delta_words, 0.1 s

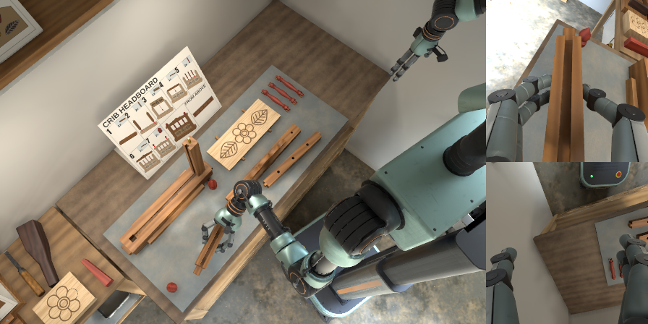R 550 1078 762, 0 100 0, -83 0 -56, 126, tips 0 -75 146, 12 74 147, -12 74 147. L -104 1327 221, -51 61 -61, -86 -29 43, 30, tips 0 23 145, 12 -24 146, -12 -24 146. Base. Camera 1415, 0 93 36, 100 0 0

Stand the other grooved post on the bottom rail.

R right 0 tipaway 0 L left 29 up 7 away 4 tipaway 7 ccw 10 tipleft 9 close 14t500476490i500520493m500520493 B500500500
